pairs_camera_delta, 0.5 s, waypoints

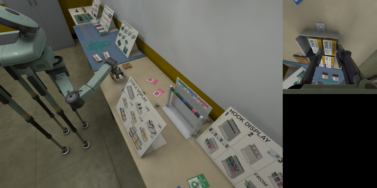R -238 -159 1240, -6 29 95, -87 45 -19, 40. Base. Camera 847, -2 -68 -73

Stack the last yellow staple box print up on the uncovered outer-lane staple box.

position x=-2 y=-22 z=-21 rotation rx=-0.1 ry=+0.2 rz=+0.0 grip=+40 | base forward=+0 left=+0 turn_left=+0.0
